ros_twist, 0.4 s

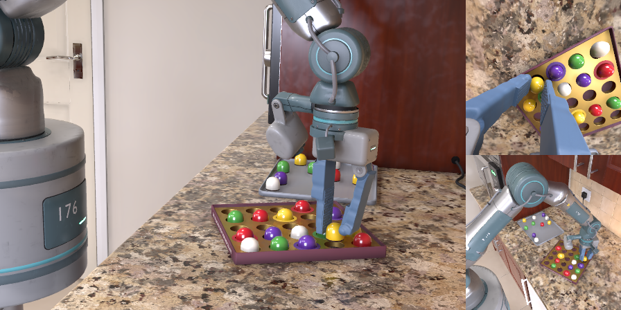R 619 -52 42, -1 0 -100, -95 32 1, 23. Camera 727 -976 361, -26 94 -23, 96 27 2

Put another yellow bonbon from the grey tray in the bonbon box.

twist: {linear: {x: 0.000, y: 0.001, z: -0.033}, angular: {x: 0.00, y: 0.01, z: 0.00}}
gripper: {position: 0.029}
